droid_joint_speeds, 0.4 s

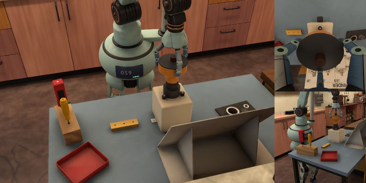R joints -25 8 108 -5 57 -43, 382 174 283, 0 0 -100, 35 94 0, 105, tips 0 -62 147, 52 30 147, -52 30 147. Torso joints 261. Base. Camera 1325 11 886, -79 2 -61, 4 100 -3

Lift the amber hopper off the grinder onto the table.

[0.15, -0.21, 0.09, 0.03, 0.11, -0.17, 0.37, 0.000, 0.000, 0.000, 0.000, 0.000, 0.000, 0.000, 0.000, 0.000, 0.000, 0.000, 0.000, 0.000]
